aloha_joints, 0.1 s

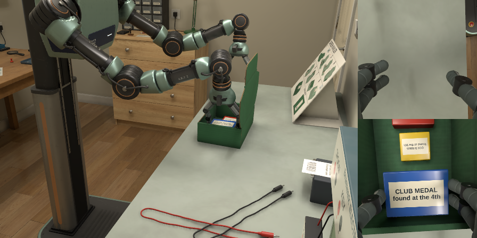R joints 42 -10 68 5 -106 14, 626 -105 70, 5 22 -97, 99 -11 3, 84, tips 0 -52 146, 12 49 147, -12 49 147. L joints 47 15 67 26 -115 -12, 621 308 119, 1 -23 -97, -98 20 -6, 81, tips 0 50 145, 12 -48 147, -12 -48 146. Torso joints 732. Base. Camera 774 -1270 601, -24 88 -41, 97 26 0
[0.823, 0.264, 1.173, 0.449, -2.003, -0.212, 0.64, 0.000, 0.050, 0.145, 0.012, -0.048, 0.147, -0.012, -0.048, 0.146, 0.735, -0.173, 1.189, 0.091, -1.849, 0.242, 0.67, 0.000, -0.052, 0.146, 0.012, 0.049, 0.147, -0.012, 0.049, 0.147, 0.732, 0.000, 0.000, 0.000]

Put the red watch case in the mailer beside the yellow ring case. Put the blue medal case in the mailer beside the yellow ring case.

[0.823, 0.264, 1.175, 0.449, -2.004, -0.212, 0.64, 0.000, 0.049, 0.145, 0.012, -0.048, 0.147, -0.012, -0.048, 0.146, 0.706, -0.168, 1.145, 0.090, -1.772, 0.229, 0.55, 0.000, -0.038, 0.146, 0.012, 0.038, 0.147, -0.012, 0.037, 0.147, 0.732, 0.000, 0.000, 0.000]
